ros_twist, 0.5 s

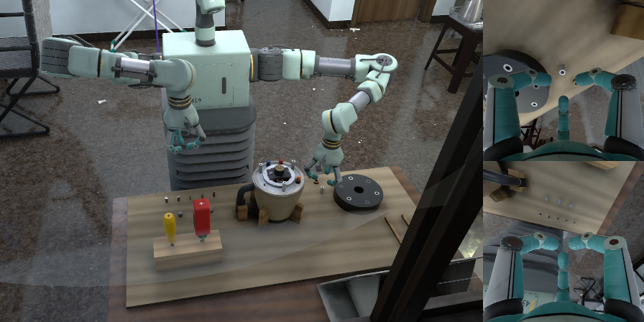R 343 -98 275, 0 0 -100, -24 -97 0, 19, tips 0 -17 132, 16 8 132, -16 9 133. L 324 363 79, -1 0 -100, -15 -99 0, 40, tips 0 28 133, 24 -14 132, -24 -14 132. Base. Camera 1312 -103 1046, -75 14 -65, 16 99 3

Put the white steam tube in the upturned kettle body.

right_twist: {linear: {x: 0.000, y: 0.000, z: 0.000}, angular: {x: 0.00, y: 0.00, z: 0.00}}
right_gripper: {position: 0.019}
right_thumb: {thumb_x: 0.000, thumb_y: 0.000, thumb_z: 0.000}
right_index: {index_x: 0.000, index_y: 0.000, index_z: 0.000}
right_middle: {middle_x: 0.000, middle_y: 0.000, middle_z: 0.000}
left_twist: {linear: {x: 0.000, y: 0.000, z: -0.009}, angular: {x: 0.00, y: 0.00, z: 0.00}}
left_gripper: {position: 0.040}
left_thumb: {thumb_x: 0.000, thumb_y: 0.000, thumb_z: 0.000}
left_index: {index_x: 0.000, index_y: 0.000, index_z: 0.000}
left_middle: {middle_x: 0.000, middle_y: 0.000, middle_z: 0.000}
cmd_vel: {linear: {x: 0.000, y: 0.000}, angular: {z: 0.000}}
